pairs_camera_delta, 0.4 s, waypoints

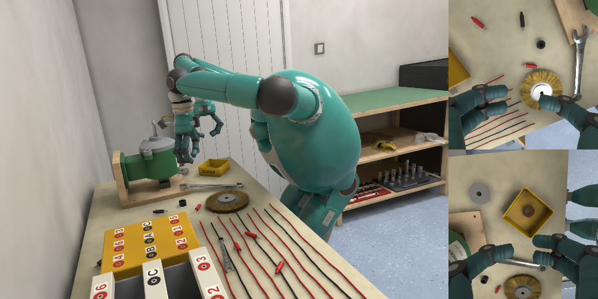R -65 -50 1283, 12 95 30, 96 -19 21, 22, tips 0 -20 130, 12 19 131, -12 19 131. L -99 32 978, 11 95 29, 26 -31 91, 38, tips 0 28 130, 12 -27 131, -12 -27 131. Base. Camera 1282, -12 -95 -29

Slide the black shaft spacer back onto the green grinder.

R: position x=+0 y=+0 z=+0 grip=+1 index index_x=+0 index_y=+0 index_z=+0 middle middle_x=+0 middle_y=+0 middle_z=+0 | L: position x=-13 y=+31 z=+29 rotation rx=-5.7 ry=-46.8 rz=-14.0 grip=+1 thumb thumb_x=+0 thumb_y=+0 thumb_z=+0 index index_x=+0 index_y=+0 index_z=+0 middle middle_x=+0 middle_y=+0 middle_z=+0
